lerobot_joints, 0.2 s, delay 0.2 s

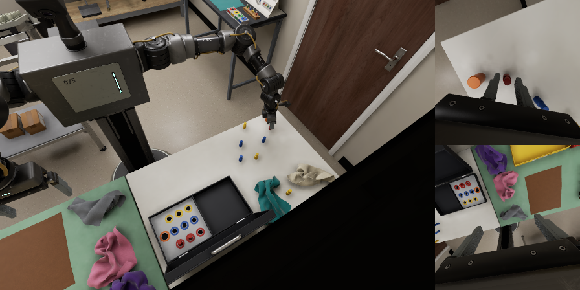R joints 143 8 -132 79 -73 57 148, 547 -175 1303, 0 0 -100, 0 -100 0, 110. L joints 92 89 -118 83 -54 -9 144, 350 745 881, 13 23 -96, 86 -51 0, 32. Torso joints 789. Base. Camera 880 98 1835, -47 28 -84, 45 89 5
{"right_j1.pos": 143.3, "right_j2.pos": 8.3, "right_j3.pos": -132.4, "right_j4.pos": 78.8, "right_j5.pos": -73.2, "right_j6.pos": 57.1, "right_j7.pos": 148.4, "right_grip.pos": 100, "left_j1.pos": 91.7, "left_j2.pos": 88.8, "left_j3.pos": -118.4, "left_j4.pos": 83.1, "left_j5.pos": -54.5, "left_j6.pos": -9.3, "left_j7.pos": 143.6, "left_grip.pos": 29, "t1.pos": 788.9, "forward.pos": 0.0, "left.pos": 0.0, "turn_left.pos": 0.0}

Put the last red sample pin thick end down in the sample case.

{"right_j1.pos": 143.3, "right_j2.pos": 8.3, "right_j3.pos": -132.4, "right_j4.pos": 78.8, "right_j5.pos": -73.2, "right_j6.pos": 57.1, "right_j7.pos": 148.4, "right_grip.pos": 100, "left_j1.pos": 91.4, "left_j2.pos": 88.4, "left_j3.pos": -118.5, "left_j4.pos": 82.7, "left_j5.pos": -54.3, "left_j6.pos": -9.0, "left_j7.pos": 143.6, "left_grip.pos": 25, "t1.pos": 788.9, "forward.pos": 0.0, "left.pos": 0.0, "turn_left.pos": 0.0}
